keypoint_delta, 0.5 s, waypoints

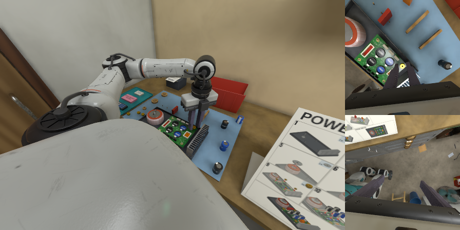R 396 224 -324, 0 100 0, 54 0 -84, 128. L 99 387 357, 0 100 0, 94 0 33, 27. Base. Head 58 42. Camera 440, 0 67 74, 100 0 0

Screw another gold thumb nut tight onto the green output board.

L465465516498500504501500495 B500500500 E499500
